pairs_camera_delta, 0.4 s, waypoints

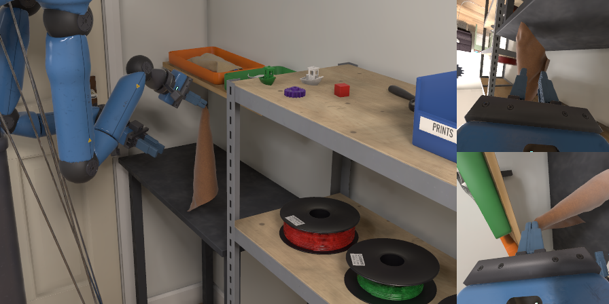R -81 -145 1906, 72 37 59, -48 88 4, 0. L -226 -5 2062, 82 50 -26, 46 -32 83, 26. Base. Camera 899, 0 -93 -36

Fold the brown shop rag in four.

R: position x=+0 y=+0 z=+0 grip=-1 | L: position x=+0 y=+0 z=+0 | base forward=+0 left=+0 turn_left=+0.0
